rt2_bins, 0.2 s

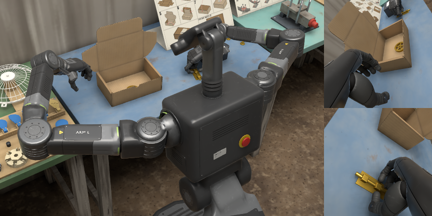R 483 -288 1, 0 0 -100, 27 96 0, 12, tips 17 28 106, 18 66 108, 6 44 74, -10 40 66, -21 39 59. L 512 241 154, 7 -17 -98, -35 92 -18, 50, tips 15 -14 124, 21 -79 125, 4 -80 126, -12 -79 122, -27 -82 109. Base. Camera -655 684 1211, 59 -41 -69, -55 -84 3

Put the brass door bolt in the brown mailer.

0 128 128 126 128 128 128 221 128 128 128 128 128 128 128 128 128 128 128 128 128 128 128 128 128 128 128 128 128 122 128 128 128 128 128 128 128 128 128 128 128 128 128 128 128 128 128 128
